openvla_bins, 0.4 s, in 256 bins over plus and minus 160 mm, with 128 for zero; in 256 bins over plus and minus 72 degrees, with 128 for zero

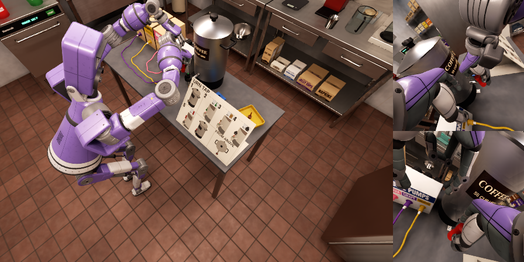R -78 -387 1174, -9 54 84, 86 -38 34, 6, tips 15 31 124, 16 61 125, 7 44 66, -10 41 58. L -126 -503 1153, 0 50 87, -96 -23 13, 53, tips 15 -13 124, 23 -81 126, 6 -81 125, -10 -40 66. Base. Camera 1872, 0 -50 -87

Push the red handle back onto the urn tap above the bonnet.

154 141 101 123 122 131 0 128 128 128 128 128 128 128 128 126 128 128 127 128 128 128 128 128 128 139 128 128 128 128 128 128 128 128 128 128 128 128 128 128 128
